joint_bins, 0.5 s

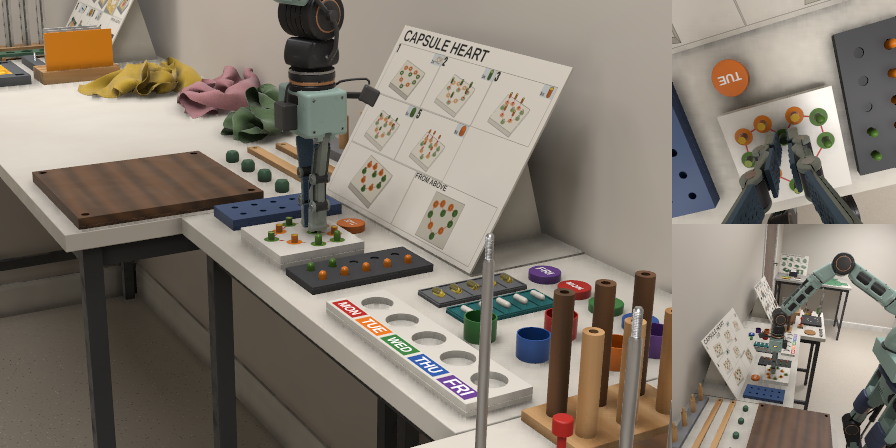R joints 19 57 18 89 -25 39 17, 578 -59 48, 0 0 -100, -9 -100 0, 10. Torso joints 436. Base. Camera -197 -1340 535, 51 80 -32, 84 -54 0

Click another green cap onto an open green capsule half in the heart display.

128 126 128 129 129 128 128 29 128 128 128 128
